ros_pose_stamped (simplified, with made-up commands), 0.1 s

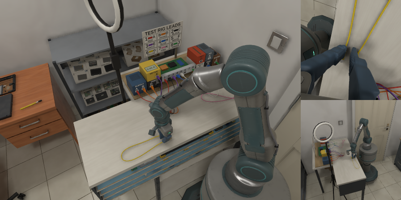R 369 217 20, 1 -4 -100, 100 5 1, 14. Base. Camera -95 472 873, 63 -27 -73, -45 -89 -6
pose: {position: {x: 0.3687, y: 0.2174, z: 0.0201}, orientation: {x: 0.689, y: 0.725, z: -0.011, w: 0.021}}
gripper: {position: 0.0138}
base: {forward: 0.0000, left: 0.0000, turn_left: 0.000}

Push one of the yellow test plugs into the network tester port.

pose: {position: {x: 0.3661, y: 0.2174, z: 0.0159}, orientation: {x: 0.685, y: 0.728, z: 0.000, w: 0.029}}
